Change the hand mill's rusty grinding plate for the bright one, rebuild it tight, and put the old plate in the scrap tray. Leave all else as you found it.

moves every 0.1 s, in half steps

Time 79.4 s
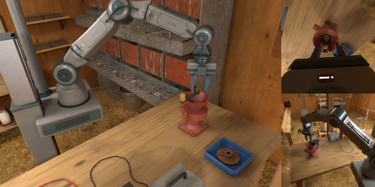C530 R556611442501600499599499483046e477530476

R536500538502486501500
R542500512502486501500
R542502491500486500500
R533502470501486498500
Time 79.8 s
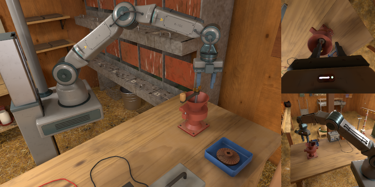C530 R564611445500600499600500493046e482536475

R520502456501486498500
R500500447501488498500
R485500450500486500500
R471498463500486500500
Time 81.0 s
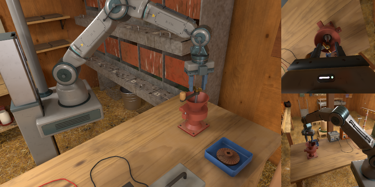C530 R553611441501600499598499517046e475527474

R497500489502500501460
R502500501502500501460
R502500501500500500471
R500500500
hold
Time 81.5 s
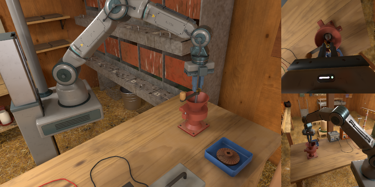C530 R553611440501600499598499518014e475527473

hold
R500500500500546500500
R500500500500592500500
R500500500499618502500e513516535
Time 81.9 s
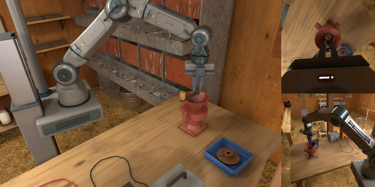C530 R553611440501600499597499477014e475528475

R500500500500616500500
R500500500500604500500
R500500500500588500500
R500500500500568500500
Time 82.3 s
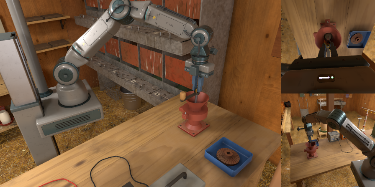C530 R553611440500600499562499422014e477531481

R500500500500550500500
R500500500500530500500
hold
hold
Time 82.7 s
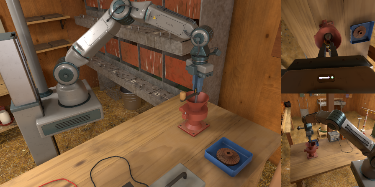C530 R553611440501600499549499413015e478532482

R500500500500504500535
hold
hold
hold
R500498500
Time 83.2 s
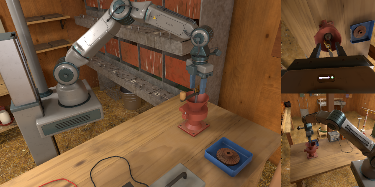C530 R553611440501600499547499412050e478532482

R500488500
R500474500
R495446502
R486426501500500500540
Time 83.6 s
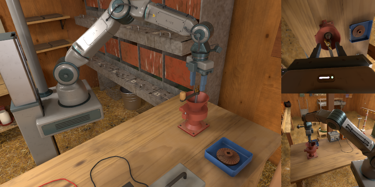C530 R553607440501600499547499412050e477530482

R468414505500500500540
R449418508500500500540
R431430512500500500520
R422442511
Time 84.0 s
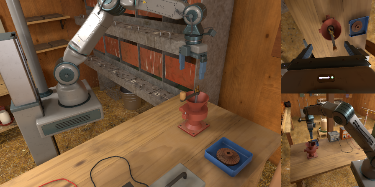C530 R544589442501600499547499412110e466520483

R433458508
R455472507
R479486504
hold
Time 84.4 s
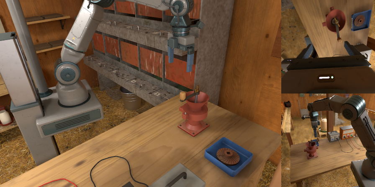C530 R534583443501600499547499412110e456513485

R498500499
hold
hold
hold
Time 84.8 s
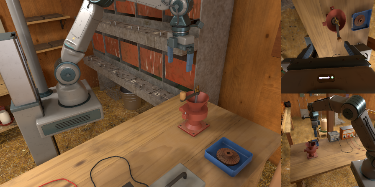C530 R533583443501600499547499412110e456513484

hold
hold
hold
hold
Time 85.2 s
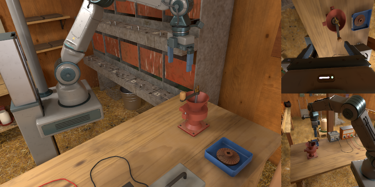C530 R534583443501600499547499412110e456513485

done
